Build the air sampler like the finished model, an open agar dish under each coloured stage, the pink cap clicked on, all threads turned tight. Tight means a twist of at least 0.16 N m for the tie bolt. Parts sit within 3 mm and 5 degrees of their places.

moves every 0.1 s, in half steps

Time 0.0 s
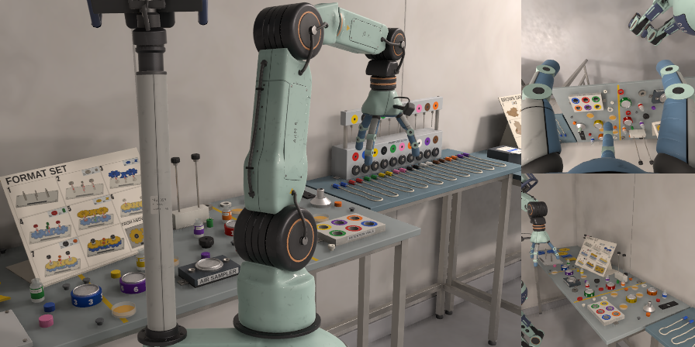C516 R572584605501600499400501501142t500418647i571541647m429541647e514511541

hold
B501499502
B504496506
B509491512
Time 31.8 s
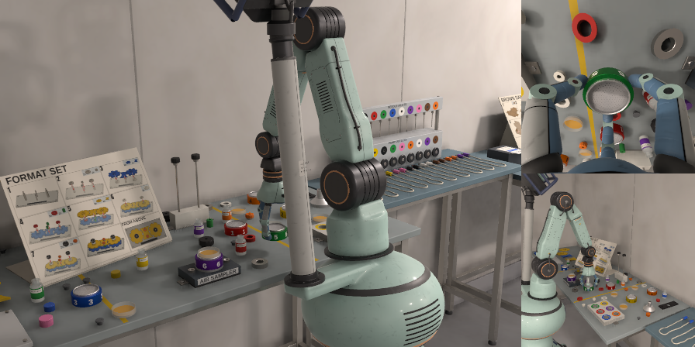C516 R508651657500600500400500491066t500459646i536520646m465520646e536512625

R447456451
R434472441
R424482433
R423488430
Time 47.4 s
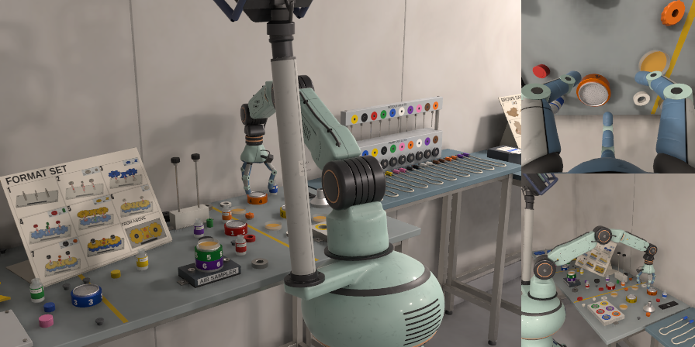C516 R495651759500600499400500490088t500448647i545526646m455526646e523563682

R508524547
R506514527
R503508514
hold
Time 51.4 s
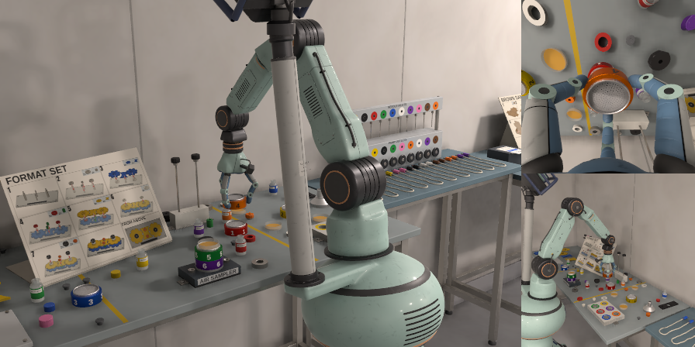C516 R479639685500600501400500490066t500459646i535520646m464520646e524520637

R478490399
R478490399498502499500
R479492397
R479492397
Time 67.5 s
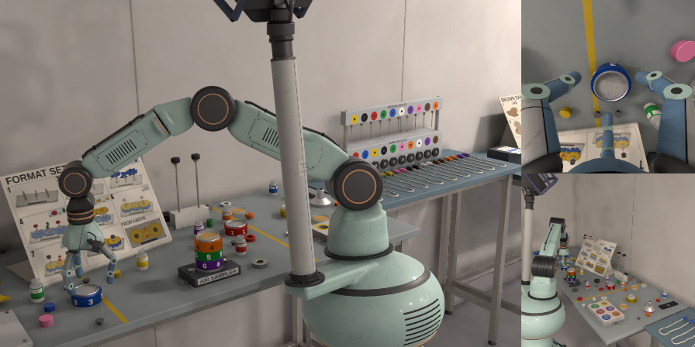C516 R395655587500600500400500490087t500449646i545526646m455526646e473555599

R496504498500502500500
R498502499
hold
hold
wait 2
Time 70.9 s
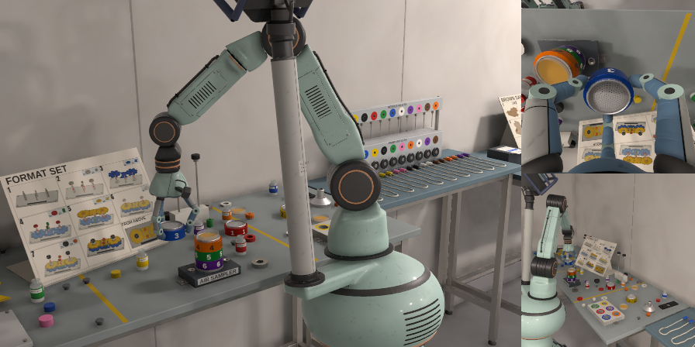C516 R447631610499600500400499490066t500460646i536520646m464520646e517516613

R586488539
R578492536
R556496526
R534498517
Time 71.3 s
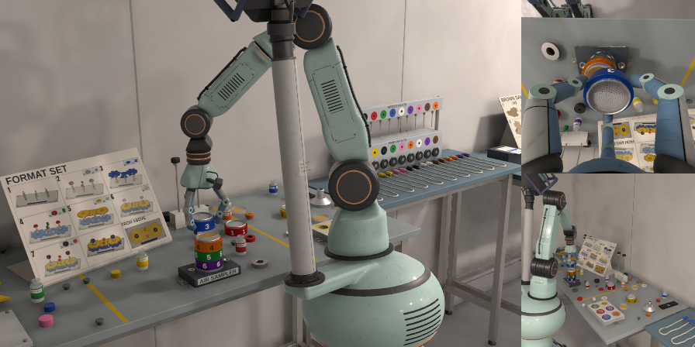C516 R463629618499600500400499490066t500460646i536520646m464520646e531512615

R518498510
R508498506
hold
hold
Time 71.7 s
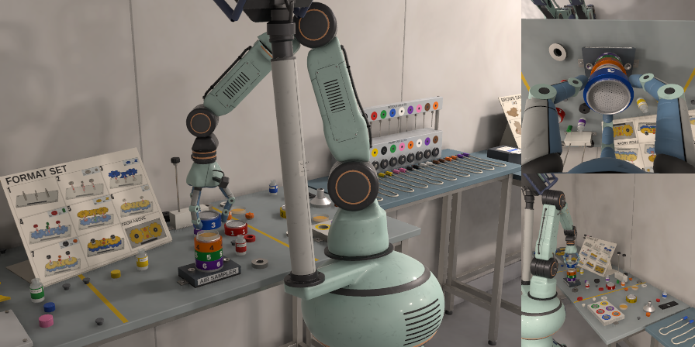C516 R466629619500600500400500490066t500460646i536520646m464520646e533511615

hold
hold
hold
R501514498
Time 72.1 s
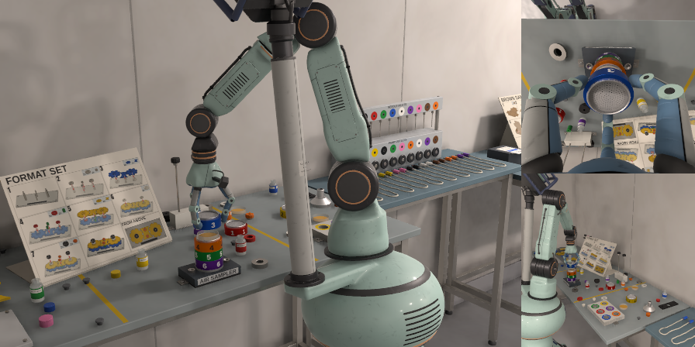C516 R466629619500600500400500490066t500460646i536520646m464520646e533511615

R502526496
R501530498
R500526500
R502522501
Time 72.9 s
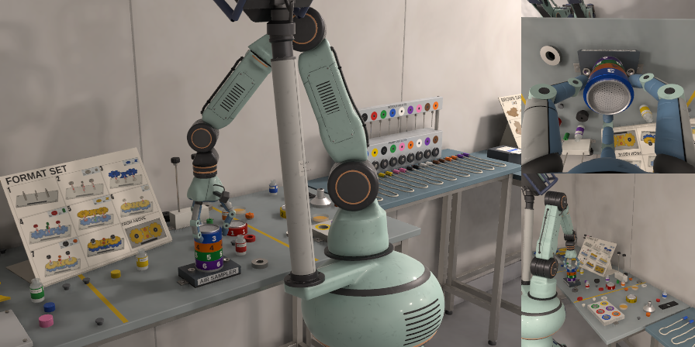C516 R466637619500600500400500490066t500460646i536520646m465520646e526513616

hold
hold
R500500500
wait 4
R500500500
hold
hold
Rt500509498i487493497m513493497
Rt500503500i496498500m504498500
Rt500499500i501501500m499501500
Rt500497500i503502500m497502500
Rt500497500
hold
Rt500498500
hold
hold
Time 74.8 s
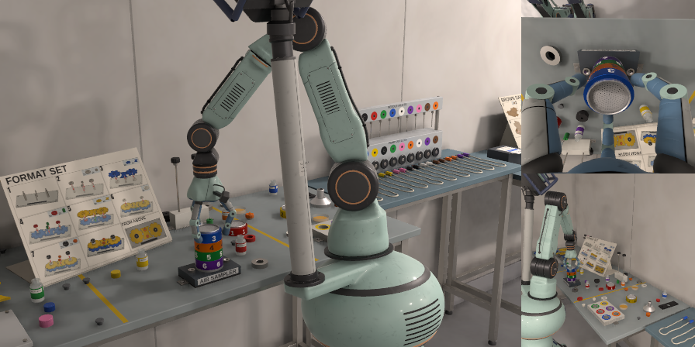C516 R466637619500600500400500490074t500456646i539522646m461522646e526513616

R500496500t500498500i501501500m499501500
R501480503t500496500i503502500m496502500
R502462505
R504458517500498500500
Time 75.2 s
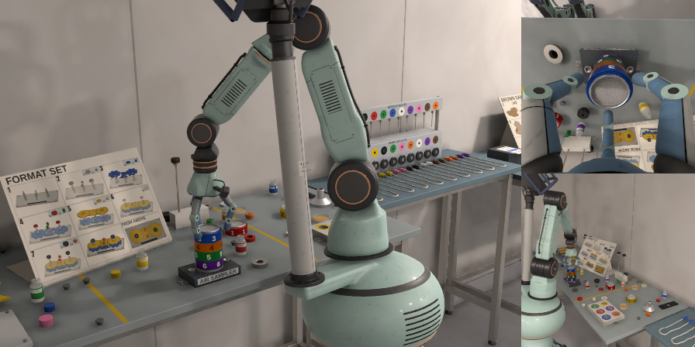C516 R466633619500600500400500490080t500452646i541524646m459524646e530512615

R505462535500496500500t500505500i496498500m504498500
R505476563500494500500t500505500i494497500m506497500
R509490586500492500500i496498500m504498500
R512498599500492500500t500505500i494496500m506497500
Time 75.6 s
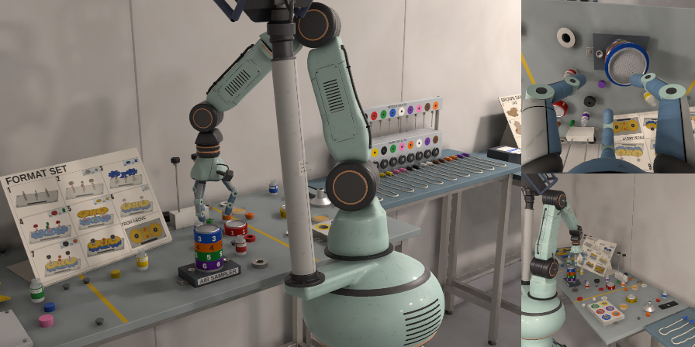C516 R467628632500600499401500486071t500456646i537522646m462522646e534511617

R512502603502494501500t500511498i487492497m513493497
R510510602502494501500t500500501i501500500m499500500
R510516602503492499500t500496501m496502501
R510520602503492499500
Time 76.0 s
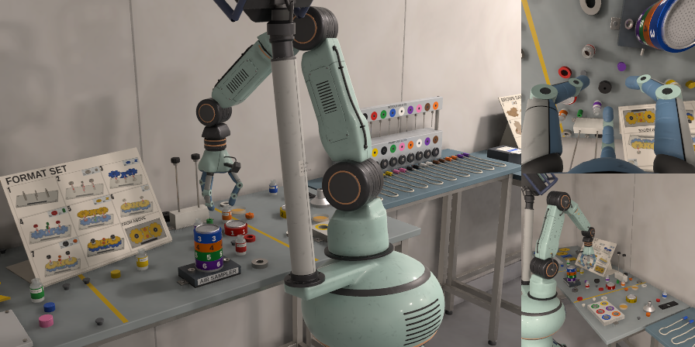C516 R470629654500600499402500480064t500459647i534520646m466520646e530513622

R510522602502494501500
R512522603502494501500
R512522603503492499500
R510524602503492499500
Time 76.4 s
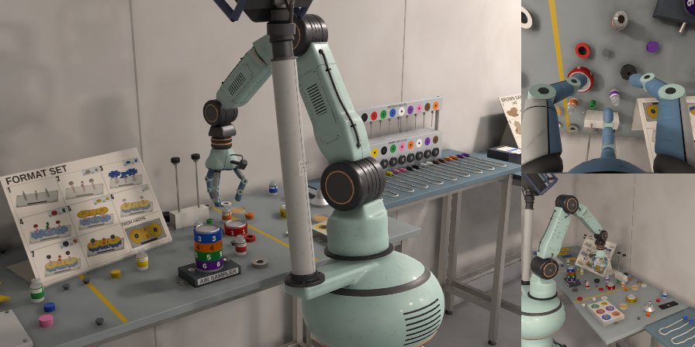C516 R473634677500600499403500475069t500457647i537521646m463521647e525518632

R509524600502494501500
R511522601502494501500
R511522601503494499500
R510522602503492499500
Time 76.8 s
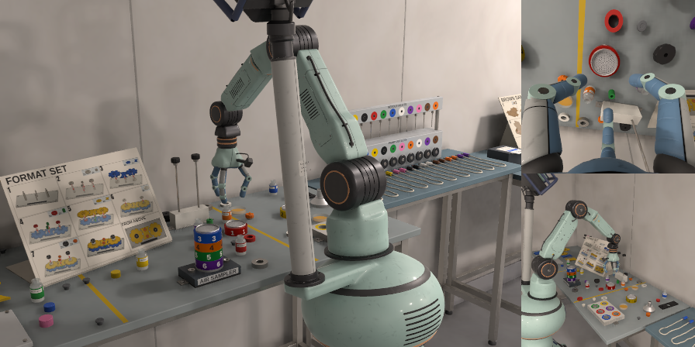C516 R475638699500600499405500470070t500457647i537521646m463521647e520525645

R511522601502492501500
R510522602502494501500
R511522601502494501500
R510528593502492501500
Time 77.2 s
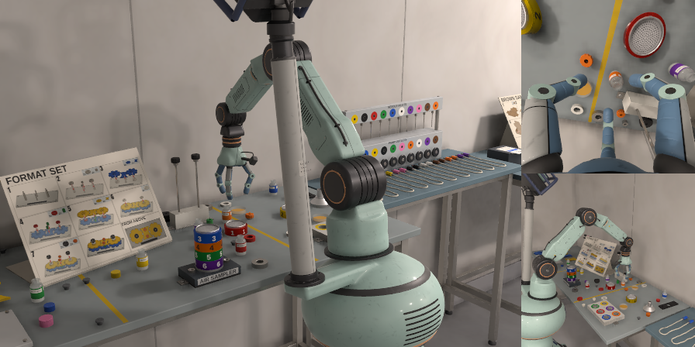C516 R478643721500600499406499465070t500457647i537521646m463521647e518536658

R509534586502492501500
R507550570503494499500
R506560553503494499500
R501552533502494501500
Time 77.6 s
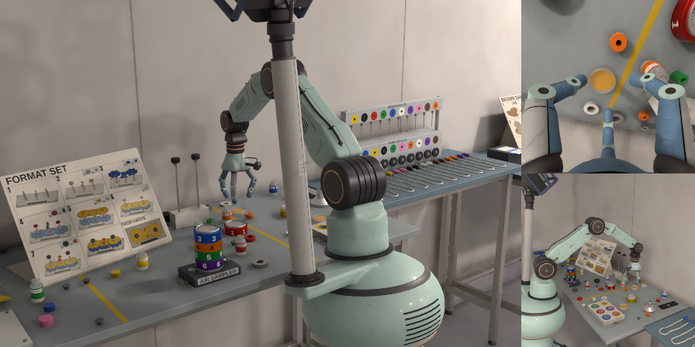C516 R480653737500600499408500460070t500457647i537521646m463521647e516549670

R501536518502494501500
R501518507
R501510503
hold
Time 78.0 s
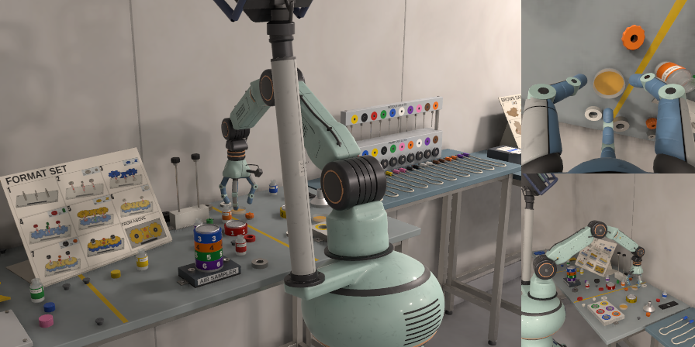C516 R480658739500600500409500457070t500457647i537521646m463521647e515553673

hold
hold
hold
hold
R501510498
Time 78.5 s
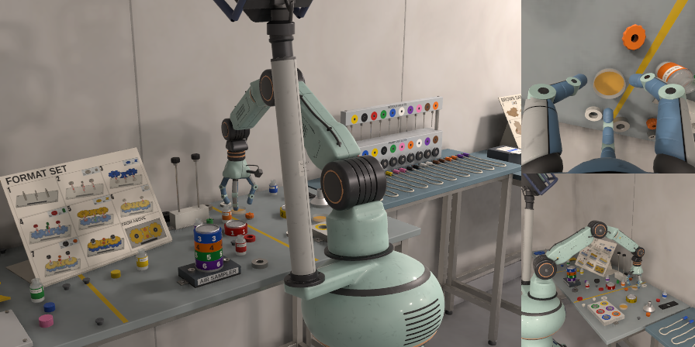C516 R480659739500600500409500458070t500457647i537521646m463521647e515553673

R502518496t500506500i495497500m505497500
R502520496t500502500i498499500m502499500
R501518498t500505499i494496499m507496499
R500512500t500505500i496498500m505497500
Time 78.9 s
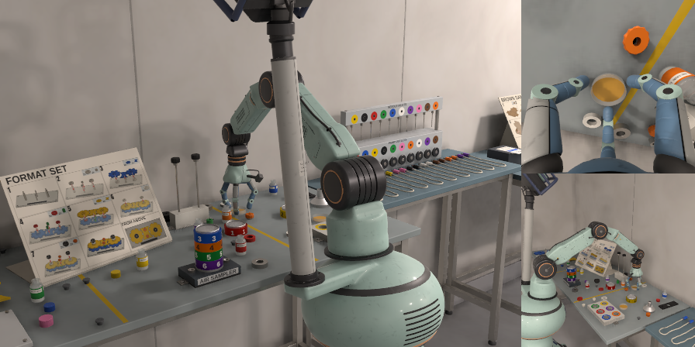C516 R480663739500600500409500458060t500462646i533519646m468519646e515555673

hold
Rt500504500i497498500m503498500
Rt500505500i496498500m504498500
hold
Rt500501500i499500500m501499500
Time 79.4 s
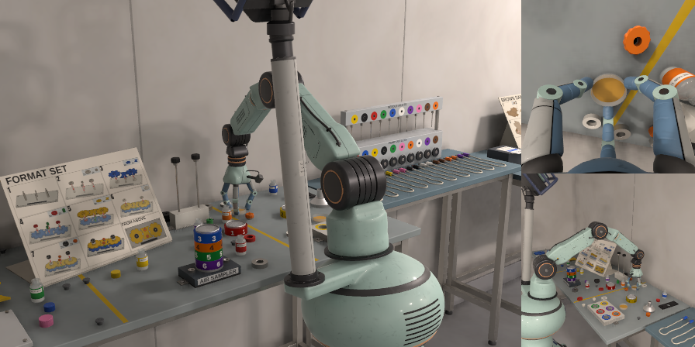C516 R480663739500600500409500458051t500467647i530517647m472517647e515555673

Rt500504499i495497499m506496498
Rt500507497i491494497m510494496
Rt500509497i489493496m512493496
Rm511494496
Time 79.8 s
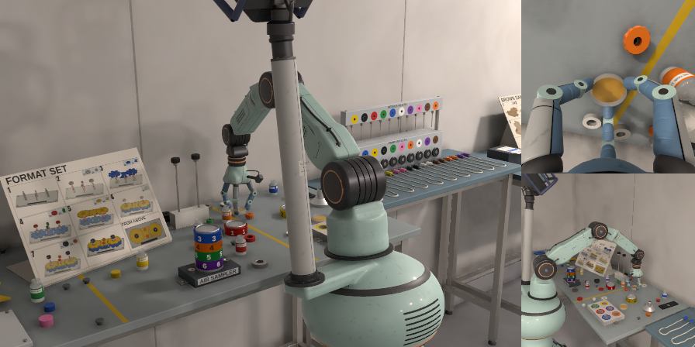C516 R480663739500600500409500458049t500468646i529516646m473516646e515555673

hold
hold
R500476500
R499450497
R498434488
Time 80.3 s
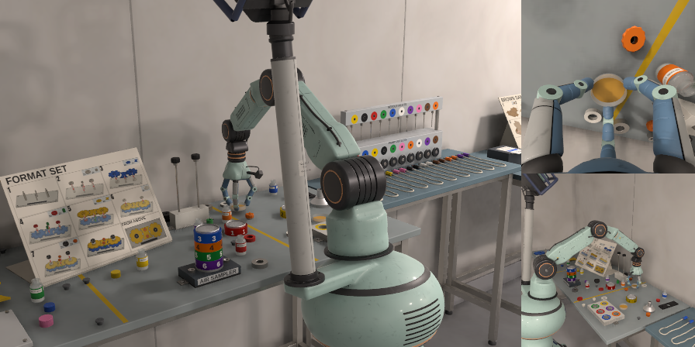C516 R480658739500600500409500458049t500468646i529516646m473516646e515552672

R496430474500504500500
R494438447500506500500
R492452423498506499500
R489466404498508499500
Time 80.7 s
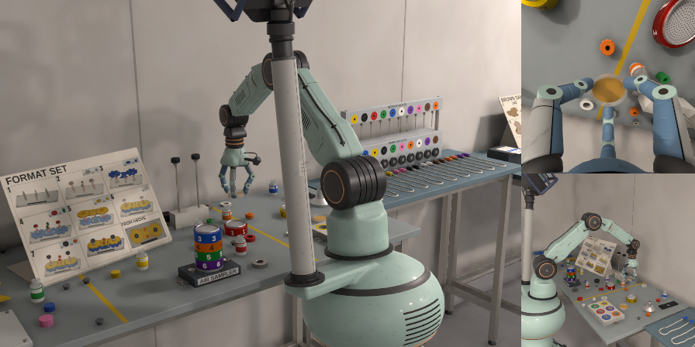C516 R479645728500600500408500461049t500468646i529516646m473516646e517540662

R488474397498508499500
R487476394498508499500
R487478394498508499500
R488478395498508499500
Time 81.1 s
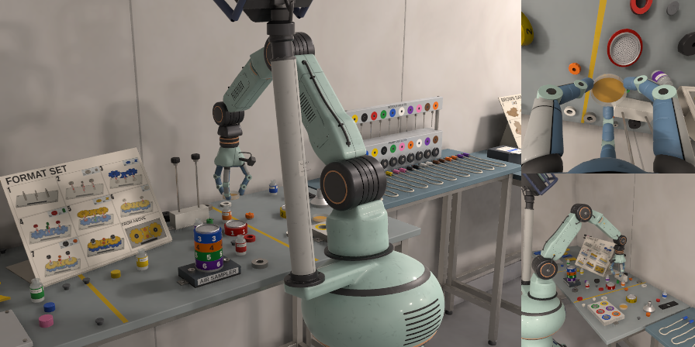C516 R476639705500600501406500467049t500468646i529516646m473516646e520528648

R488478395498508499500
R487478394497508501500
R487478394497508501500
R488478395498508499500
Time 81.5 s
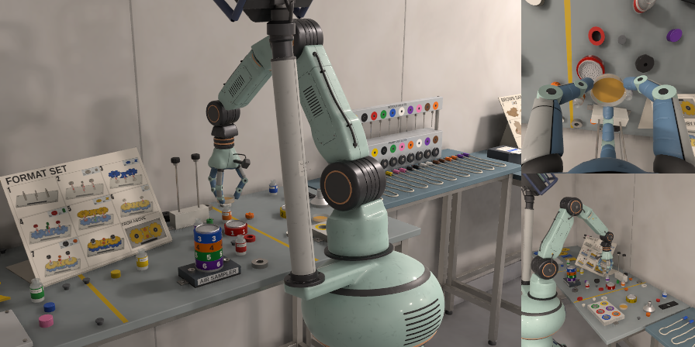C516 R473635682500600500404500473049t500468646i529516646m473516646e524519635

R488478395498508499500
R487478394498508499500
R486480396498506499500
R486480396497506501500
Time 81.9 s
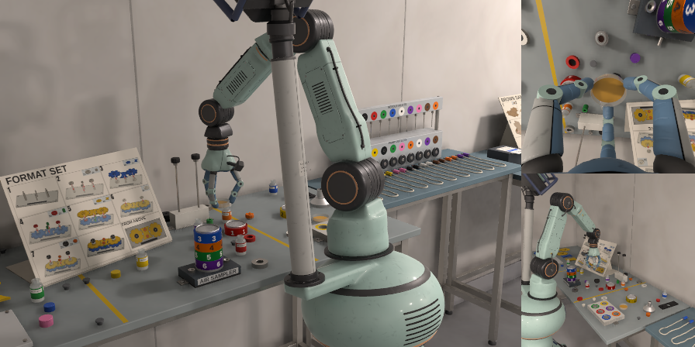C516 R471630659500600501402500478049t500468646i529516646m473516646e529514624

R488478395497508501500
R488480395498508499500
R487484394498508499500
R485486398498508499500
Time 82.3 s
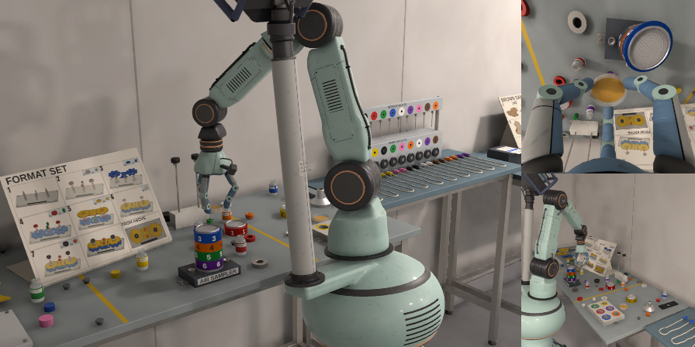C516 R468626636500600501401500484049t500468646i529516646m473516646e535511617

R488490406498508499500
R491494431497506501500
R493496456497506501500
R495498476
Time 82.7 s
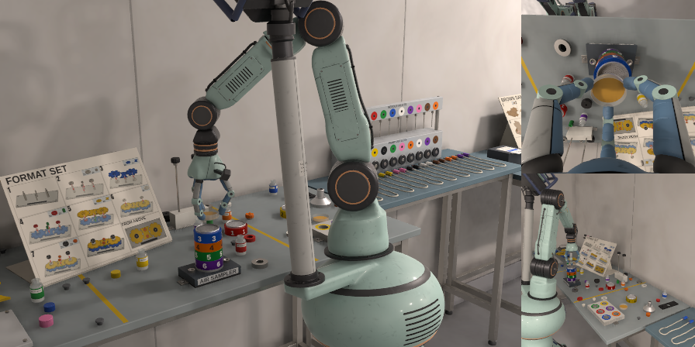C516 R466624620500600501401500490049t500468646i529516646m473516646e536510614

R498498490498502499500
hold
R498500499
hold
hold
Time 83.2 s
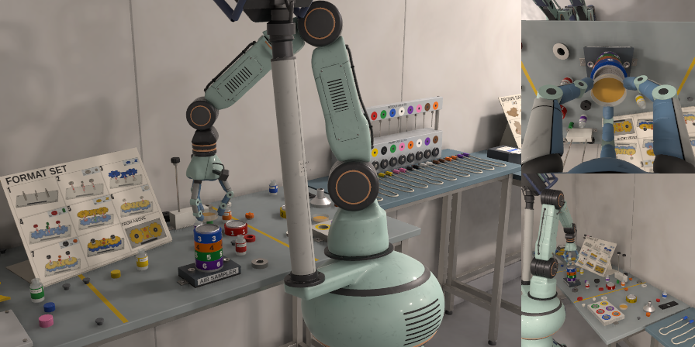C516 R466624619500600500400500490049t500468646i529516646m473516646e536510614

hold
R498514499i489495497m510494497
R498526499
R498528499
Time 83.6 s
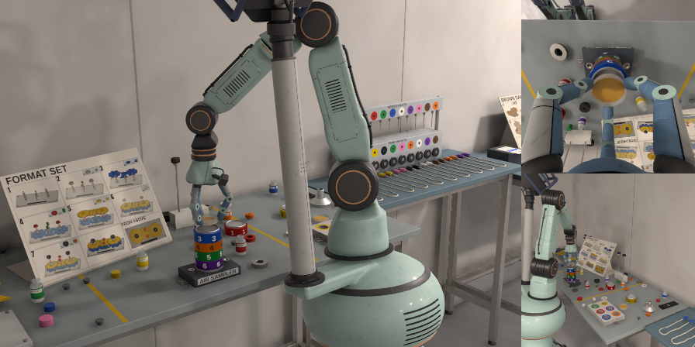C516 R466628619500600500400500490049t500468646i529517646m473516646e534511615

R500524500
R500518500
R500514500
R500510500
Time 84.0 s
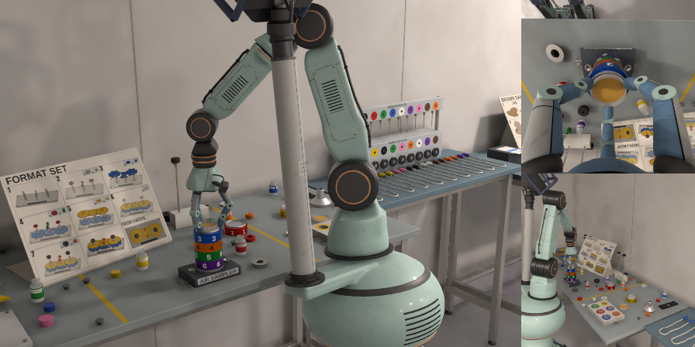C516 R466631619500600500400500490049t500468646i528517646m473516646e531512615

R500506500
R500504500
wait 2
Rt500504499i495497499m505497499
Rt500499500i499500500m501500500
Rt500498500i502501500m498501500
Rt500497500i503502500m497502500
hold
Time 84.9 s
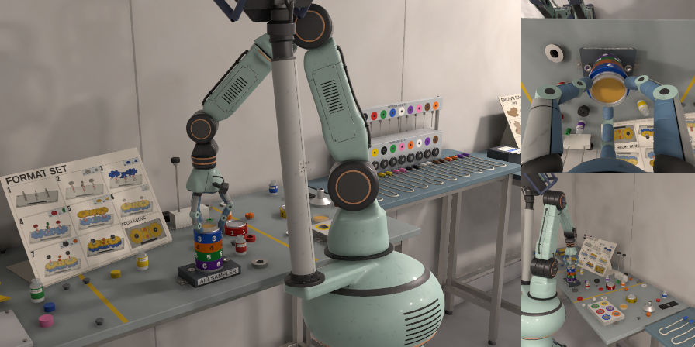C516 R466632619500600500400500490053t500466646i530518646m471517646e530512615

hold
Ri499500500
Rt500499500i500499500m499501500
hold
Ri501500500
hold
R502490505t500488500i510506500m489506500
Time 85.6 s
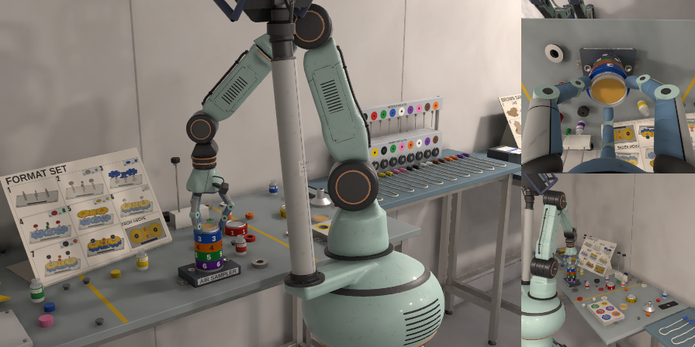C516 R466632619500600500400500490058t500463646i532518646m468519647e530512615

R509472515t500484500i513508500m486508500
R517464531t500487500
R527470553m494503500
R537482570
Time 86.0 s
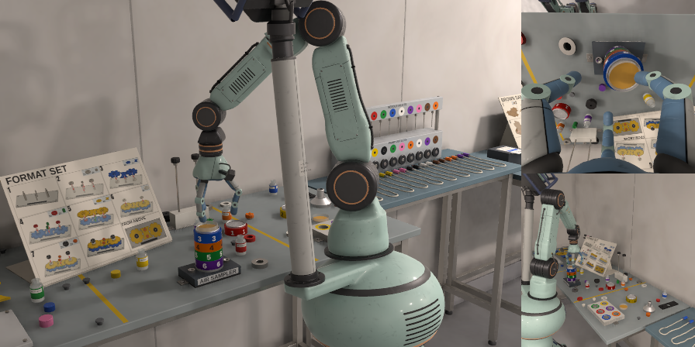C516 R470626627500600500400500490087t500448647i544526646m455526647e537510615

R544494586
R548504592
R549512593
R549520593
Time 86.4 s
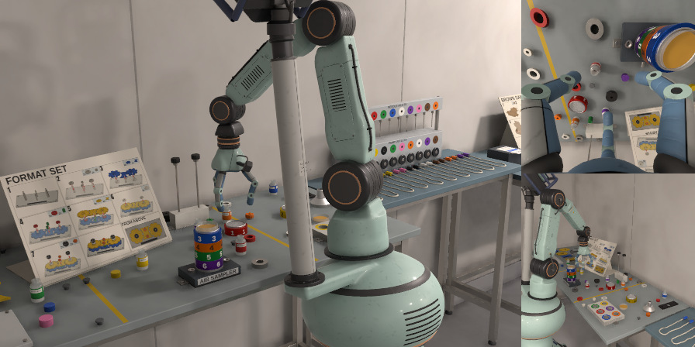C516 R481627647500600499400500490088t500448647i545526646m455526647e541510616

R548524592
R548526592
R548528592
R548530592
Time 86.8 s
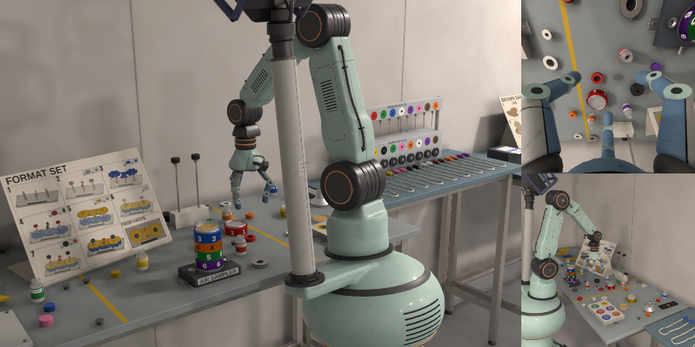C516 R491632667500600499400500490088t500448647i545526646m455526647e538511622

R548530590
R548528592
R548528592
R548530592
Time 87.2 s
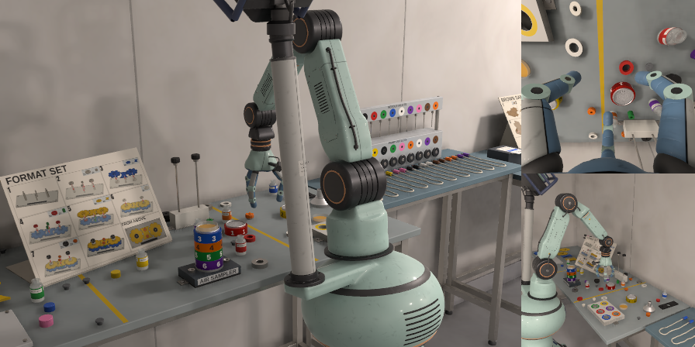C516 R501638687500600499400500490088t500448647i545526646m455526647e534515632

R548530590
R548528592
R548528592
R548530590502500501500
